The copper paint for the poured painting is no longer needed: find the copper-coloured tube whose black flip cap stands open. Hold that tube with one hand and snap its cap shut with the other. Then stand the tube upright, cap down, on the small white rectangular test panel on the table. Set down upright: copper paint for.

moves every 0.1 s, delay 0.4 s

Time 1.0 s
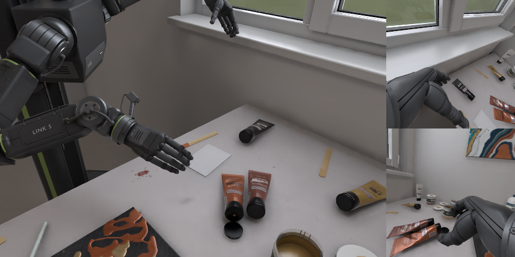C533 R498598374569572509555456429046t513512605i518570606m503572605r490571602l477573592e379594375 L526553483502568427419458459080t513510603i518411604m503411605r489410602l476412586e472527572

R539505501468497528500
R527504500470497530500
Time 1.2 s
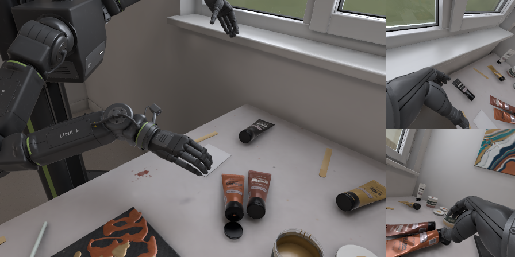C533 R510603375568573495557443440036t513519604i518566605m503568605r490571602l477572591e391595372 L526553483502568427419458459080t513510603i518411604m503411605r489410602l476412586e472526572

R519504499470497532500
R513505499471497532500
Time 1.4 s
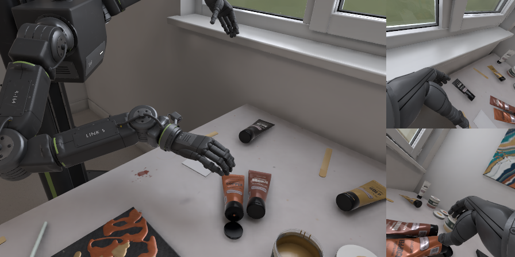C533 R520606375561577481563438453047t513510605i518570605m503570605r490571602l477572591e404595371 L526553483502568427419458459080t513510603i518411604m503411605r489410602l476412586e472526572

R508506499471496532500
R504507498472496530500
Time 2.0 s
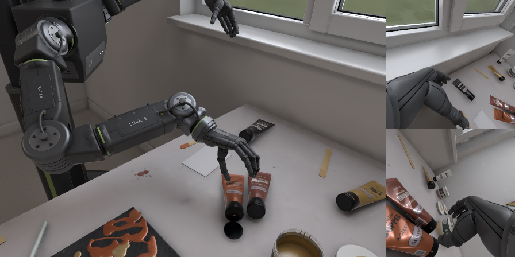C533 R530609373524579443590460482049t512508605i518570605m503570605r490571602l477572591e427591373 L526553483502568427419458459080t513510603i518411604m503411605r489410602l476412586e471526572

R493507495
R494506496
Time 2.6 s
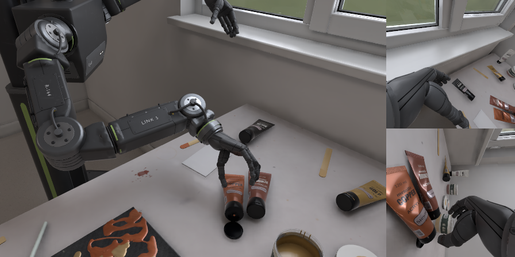C533 R528613371507566425598482493049t512508605i518570605m503570605r490571602l477572591e433590375 L526553483502568427419458459080t513510603i518411604m503411605r489410602l476412586e471526572

hold
hold
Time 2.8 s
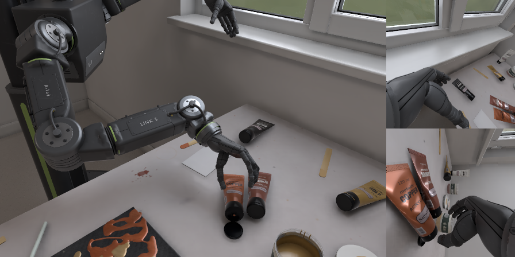C533 R528613370507566425598482493049t512508605i518570605m503570605r490571602l477572591e432590375 L526553483502568427419458459080t513510603i518411604m503411605r489410602l476412586e471526572

hold
R498498502
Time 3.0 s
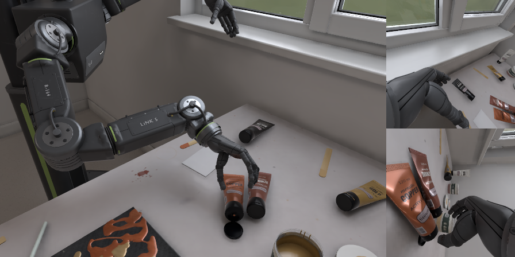C533 R528614370506566425598483493049t512508605i518570605m503570605r490571602l477572591e432590375 L526553483502568427419458459080t513510603i518411604m503411605r489410602l476412586e471526572

hold
hold
R498498501
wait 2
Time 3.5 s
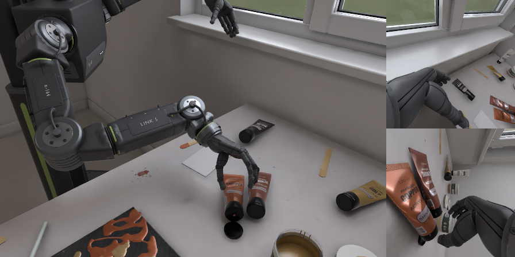C533 R527614370506566425598483493049t512508605i518570605m503570605r490571602l477572591e432590375 L526553483502568427419458459080t513510603i518411604m503411605r489410602l476412586e471526572

R499500500
R498506497
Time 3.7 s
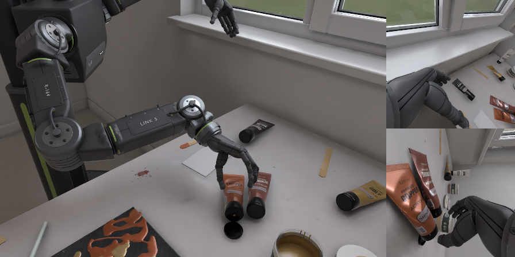C533 R527613370506566425598483493049t512508605i518570605m503570605r490571602l477572591e432590375 L526553483502568427419458459080t513510603i518411604m503411605r489410602l476412586e471526572

R498513494500501499500
R497523492
R497530491
R497530493
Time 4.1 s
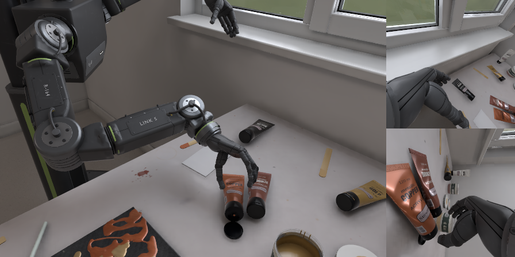C533 R527613370506566425598483493049t512508605i518570605m503570605r490571602l477572591e432590374 L526553483502568427419458459080t513510603i518411604m503411605r489410602l476412586e471526572

R498526495
R498519498
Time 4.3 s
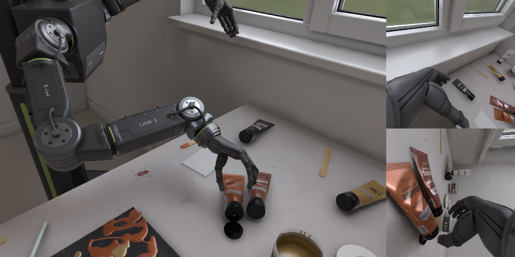C533 R527615369506566425598483493049t512508605i518570605m503570605r490571602l477572591e431590374 L526553483502568427419458459080t513510603i518411604m503411605r489410602l476412586e471526572

R498513499
R499508500
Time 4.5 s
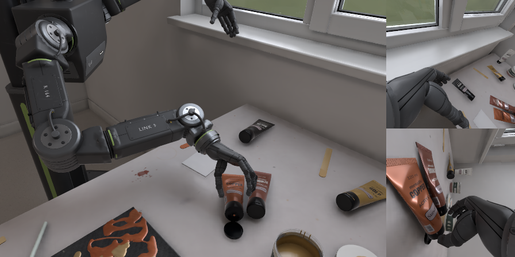C533 R527619368506566425598482492049t512508605i518570605m503570605r490571602l477572591e431591375 L526553483502568427419458459080t513510603i518411604m503411605r489410602l476412586e471526572

hold
hold
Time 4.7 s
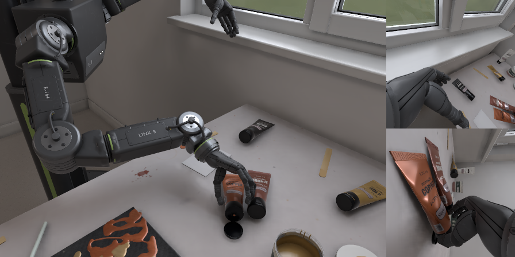C533 R526624367506566425598482492049t512508605i518570605m503570605r490571602l477572591e430593375 L526553483502568427419458459080t513510603i518411604m503411605r489410602l476412586e471526572

R499499501
Rm500501500
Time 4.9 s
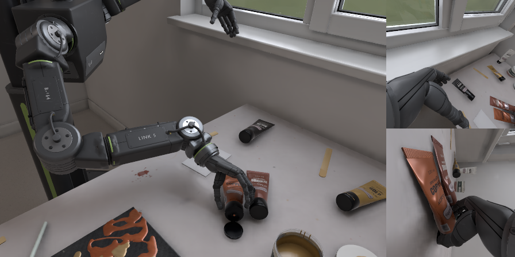C533 R526627366506566425598482492049t512508605i518570605m503570605r490571602l477572591e430594376 L526553483502568427419458459080t513510603i518411604m503411605r489410602l476412586e471526572

hold
Rt500504500i500497500m500497500r500497500l500496500
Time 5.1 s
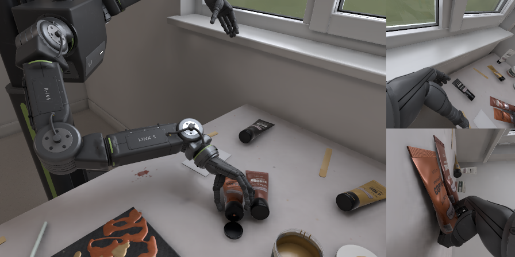C533 R526628366506566425598482492049t512508605i518570605m503570605r490571602l477572591e430594376 L526553483502568427419458459080t513510603i518411604m503411605r489410602l476412586e471526572

R499499500t500505500i500495500m500495500r500495500l500494500
Rt500505500i500495500m500495500r500495500l500494500
Rt500504500i500495500m500495500r500495500l500494500
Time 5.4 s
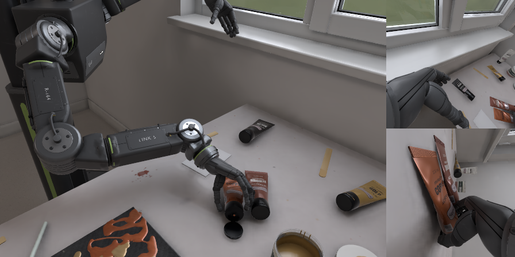C533 R526628366506566425598482492049t512508605i518570605m503570605r490571602l477572591e429594376 L526553483502568427419458459080t513510603i518411604m503411605r489410602l476412586e471526572

Rt500504500i500495500m500495500r500495500l500494500
Rt500499500i500495500m500499500r500495500l500494500
Rt500506499i500498500m500499499r500495500l500498500
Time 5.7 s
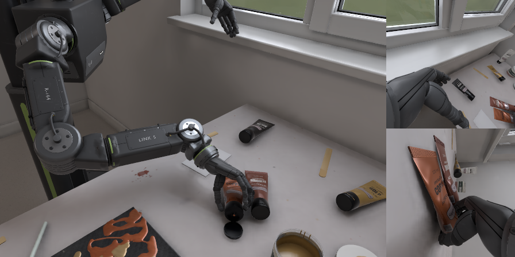C533 R526628366506566425598482492042t513512605i518566605m503567605r490567602l477568591e429594376 L526553483502568427419458459080t513510603i518411604m503411605r489410602l476412586e471526572

Rt501517497i500494499m500497499
Rt502527493i500490498m500493498r500497499
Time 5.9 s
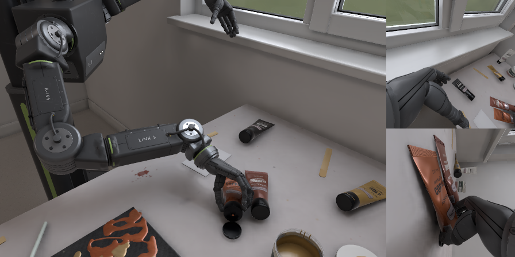C533 R526628366506566425598482492039t513513605i518564605m503565605r490565602l477564591e429594376 L526553483502568427419458459080t513510603i518411604m503411605r489410602l476412586e471526572

Rt502527492i500488497r500495499
Rt502527493i499485497m500490498l500498500 Lt515493502i501494498m500497500
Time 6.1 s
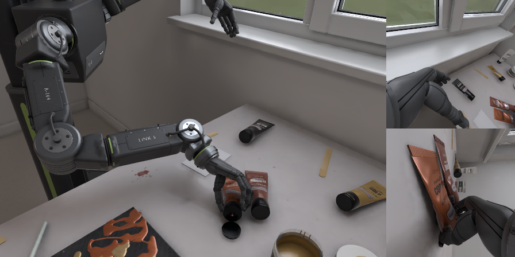C533 R526628366506566425598482492039t512512605i518563605m503564606r490561602l477561591e429594376 L526553483502568427419458459080t513510603i518411604m503411605r489410602l476412586e471526572

Lt540468497i502483491m500486497r499494498l499499499
Lt550442483i503476485m500477493r498483492l497495497
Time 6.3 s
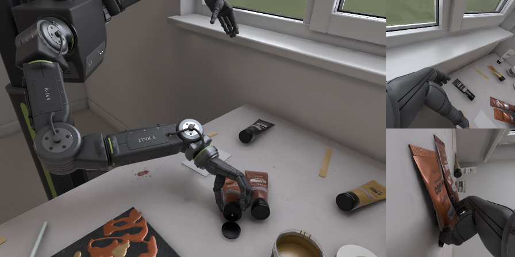C533 R526628366506566425598482492036t513515604i518563605m503564605r489561603l477561591e429594376 L526553483502568427419458459080t513510603i518411604m503411605r489410602l476412586e471526572

Rt501527492m501491498 Lt532425466i504474480m500471487r497478488l493490492
Lt500431462m500478487r497477484l492487488
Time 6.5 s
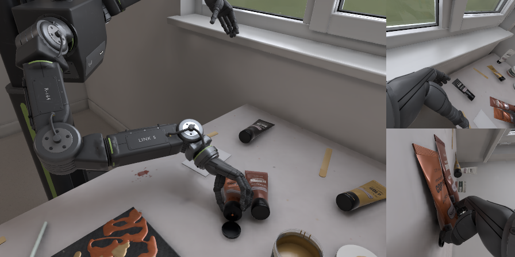C533 R526628366506566425598482492035t514516604i518563605m503564605r489561602l477561591e429594376 L526553483502568427419458459080t513510603i518411604m503410605r489410602l476412586e471526572

Lt484456474r498488491l493488487
Lt485481490i500499498m501492492r499492492l496495495
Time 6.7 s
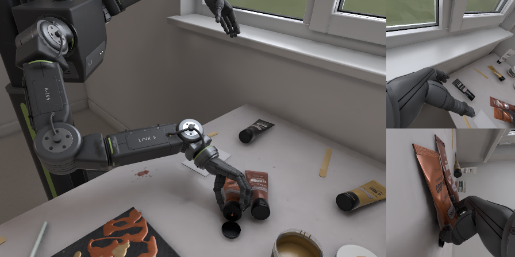C533 R526628366506566425598482492035t514516605i517562605m503563605r489560602l477559591e429594376 L526553483502568427419458459080t540494604i519402600m503402604r489407601l476412586e471526572

Lt493497500i497510509m500501501r499497497l498498497
Rt500527492 Lt495509507i492534522m499532516r500517511l500506504
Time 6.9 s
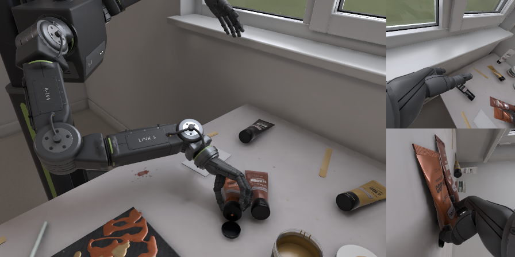C533 R526628366506566425598482492035t514516605i517562606m503563605r489560602l477559591e429594376 L526553483502568427419458459050t567446582i521385587m503382596r487391593l472406582e471526572

Lt490522510i493559522m500574507r503561513l504534513
Lt480533507i496564510m502581476r506582485l511561496
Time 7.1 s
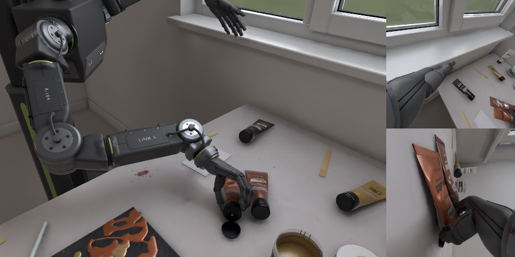C533 R526628366506566425598482492035t514516605i517562606m503563605r489560602l477559591e429594376 L526553483502568427419458459027t555418565i522380583m503376590r486382586l468400576e471526572

Lt473536497i499541501m502555460r506564462l513559470
Lt479527494r503527460l504533463
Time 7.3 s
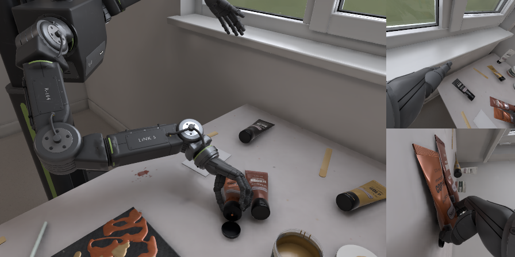C533 R526628366506566425598482492035t514516605i517562606m503563605r489560602l477559591e429594376 L526553483502568427419458459022t551416565i520388590m503376590r485380584l467400576e471526572

Lt488515495i500507498l503508478
Li501506498m500501495l503500494
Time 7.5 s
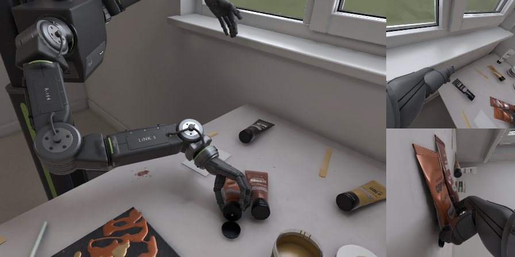C533 R526628366506566425598482492035t514516605i517562606m503563605r489560602l477559591e429594376 L526553483502568427419458459000t544429574i514426608m503428604r487421600l471420588e471526572

R499498501t499527492i500486496r501495499 L498500500t498502499m500500497r500500497l502499497
R499488501 L494504493t498502499
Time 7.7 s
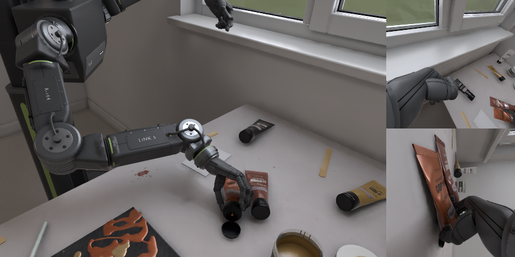C533 R526628366506566425598482492035t514516605i517562606m503563605r489560602l477559591e429594376 L526553483502568427419458459000t527451572i514453606m505462571r491465569l477467566e471526572

R499477503502500499500 L490508484i500502500
R498464505510499493500e495484488 L488513474l500500499
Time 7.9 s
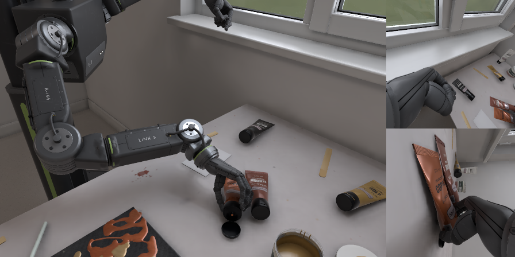C533 R526628366506566425598482492035t514516605i517562606m503563605r489560602l477559591e429594376 L526553483502568427419458459000t520461569i514456606m505464566r491466557l480468553e471526572

R496456508519498487500 L489517467i499500500
R494453511528497482500 L492518464499500499500i500499500
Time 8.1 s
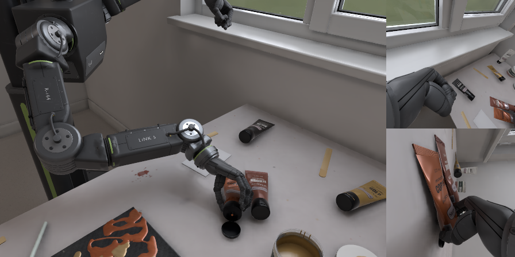C533 R526628366506566425598482492035t513515605i518562605m503563605r489560602l477559591e429594376 L526553483502568427419458459000t519461568i515460604m505464563r491466556l481468552e471526572

R493454513534496480500 L496519463498500499500
R493457515537496479500 L500518465497501499500
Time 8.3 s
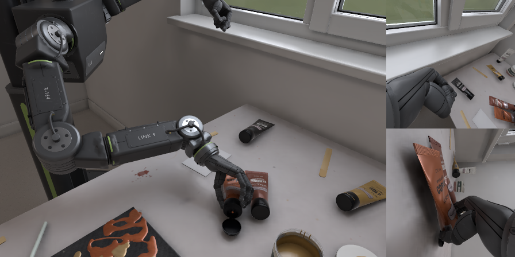C533 R526624367506567426598482492034t513515605i518562605m503563605r489560602l477559591e429593375 L525555480502568427419458459000t518462568i515460605m505464563r491466555l482467551e472526571

R493461516539497480500 L503518466496501499500e510508473
R493464518541497482500 L505517467494502499500i500499500
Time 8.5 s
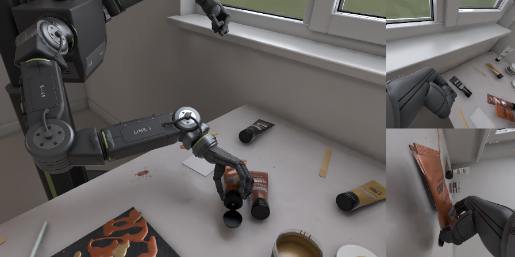C533 R526618368512574433597476491034t513515605i518562605m503563605r489560602l477559591e428590373 L523558475502568427419458459000t518463568i515461604m505464563r491466555l481467550e473527568

R494466519542498483500 L507517468493502498500
R493468520543499485500 L508517468492503498500i500499500
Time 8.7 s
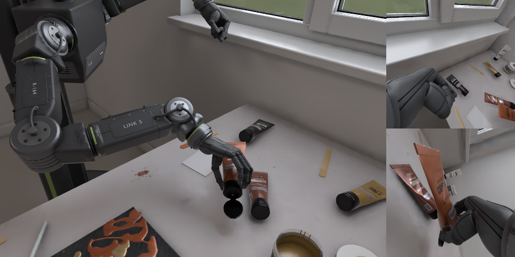C533 R525611370522583448594468488034t513515605i518562605m503563605r489560602l477559591e424586369 L523561469502567426419458459000t518463568i515462604m505464563r491466555l481467550e475527563

R494470521543500487500e480478491 L510517468491503498500i500499500
R493472522544502489500e483484494 L510517468489504498500i499497501
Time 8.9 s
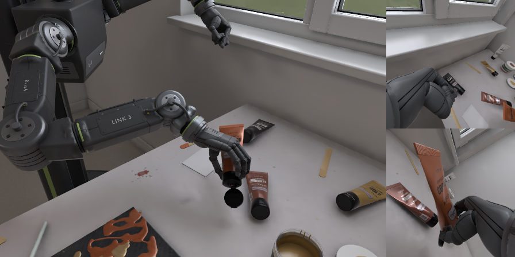C533 R525606373532589466590461482034t513515605i518561605m503563605r489560602l477559591e420582367 L524563463502566425418457461000t518463568i515462604m505464563r491466555l481467550e477529559

R493474523544503490500e486493497 L511517468487504498500
R493475525544505491500e487505500 L511518468486505498500i500499501
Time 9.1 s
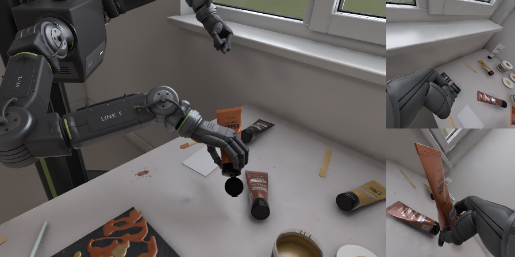C533 R524601376540591487587458474034t513515605i518561605m503563605r489561602l477559591e415579364 L525566458501563422418457463000t518463568i515462604m505464563r491466555l481467550e478531555

R493477526544507493500 L512519467485505498500i500499500
R493478527543510494500 L511519467483506497500i500499500
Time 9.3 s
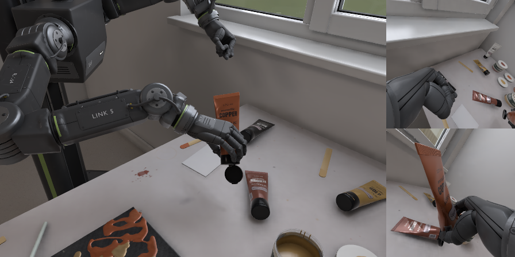C533 R523597380546589507584459465034t513515605i518561605m503563605r489561602l477559591e412575363 L526569452500560420417456467000t518463568i515462604m505464563r491466555l481467550e480533552

R492479529542513495500 L510520466482506497500
R491480531541516496500 L508521465480507497500i500501500e503537478
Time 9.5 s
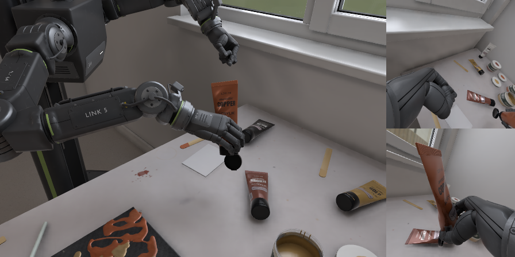C533 R523593384550582527582465454034t512515605i518561605m503563605r489561602l477559591e410573362 L528571447499554416416454472000t518463568i515461604m505464563r491466555l481467550e481537549

R491481532539518496500 L507521465480507497500
R492483530534518497500 L503520467482506498500i500501500
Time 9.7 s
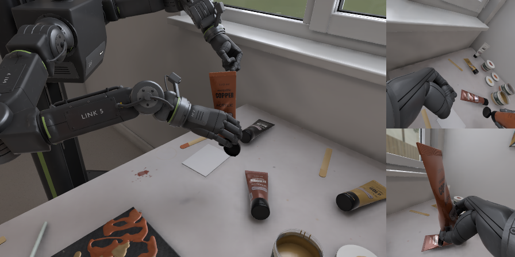C533 R522589389555572543579474444034t512515605i518561605m503563605r489561602l477559591e408575362 L530574442496548412414453478000t518463568i515461604m505464563r491466555l481467550e482541546

R493486527527516498500 L500517472485505498500i500499500
R495489522520513498500 L497514478489503499500
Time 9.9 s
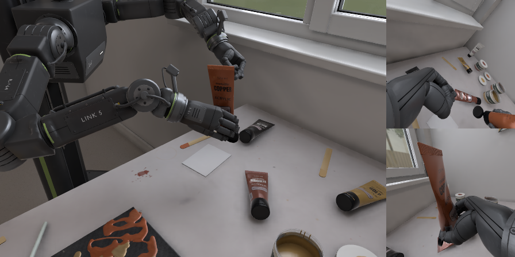C533 R521585394560560554574486434034t512515605i518561605m503563605r489561602l477559591e407581364 L532577436494539408413453486000t518463568i515460604m505464563r491466555l481467550e483547543

R496492517514510499500 L496510484493502499500
R497495512 L496506490
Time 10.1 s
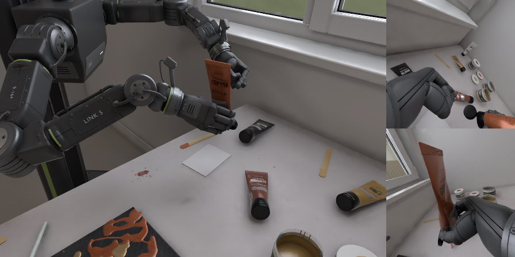C533 R520582399566547559567500425034t512515604i518561605m503563605r489561602l477559591e408589368 L533580430490530405412453494000t518463568i515461604m505464563r491466555l481467550e484552539

Li500499501
hold
